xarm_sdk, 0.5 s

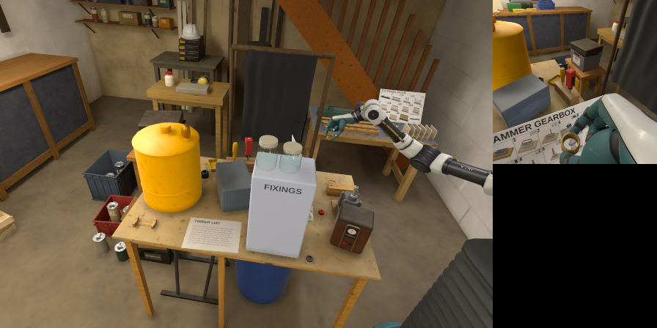R 515 -671 407, 43 34 -84, 62 -79 0, 14, tips 16 26 124, 15 66 126, 7 44 67, -10 42 60, -21 41 54. Base. Camera 968 499 1038, -4 -82 -57, -100 1 5
arm.set_servo_cartesian([515.4, -670.5, 407.1, 179.9, -33.1, 38.0])
arm.set_gripper_position(120)
arm.move_thumb(15.7, 26.2, 124.1)
arm.move_index(15.2, 65.8, 125.7)
arm.move_middle(6.8, 43.6, 67.3)
arm.move_ring(-10.1, 41.6, 59.6)
arm.move_little(-21.3, 40.5, 54.0)
base.move(0.0, 0.0, 0.0)

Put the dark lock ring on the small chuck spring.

arm.set_servo_cartesian([515.4, -670.2, 407.3, 179.9, -33.1, 38.1])
arm.set_gripper_position(0)
arm.move_thumb(15.3, 31.2, 123.3)
arm.move_index(15.4, 61.5, 124.6)
arm.move_middle(6.8, 43.7, 67.2)
arm.move_ring(-10.4, 42.2, 58.9)
arm.move_little(-20.9, 40.5, 54.1)
base.move(59.4, 71.7, -5.7)
